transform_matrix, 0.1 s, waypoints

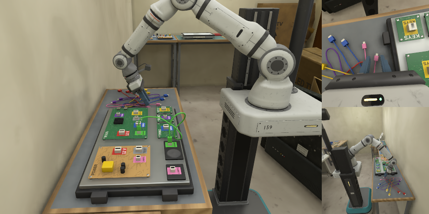R -158 -468 40, 0 46 -89, 100 -7 -3, 29. Base. Camera 873 -448 468, -91 4 -41, 5 100 -1
matrix: 0.076 0.997 0.005 -0.158 0.887 -0.070 0.456 -0.468 0.455 -0.030 -0.890 0.040; gripper: 0.029
base: 0.000 0.000 0.000

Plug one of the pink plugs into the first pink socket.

matrix: 0.076 0.997 0.007 -0.158 0.886 -0.071 0.458 -0.468 0.457 -0.029 -0.889 0.032
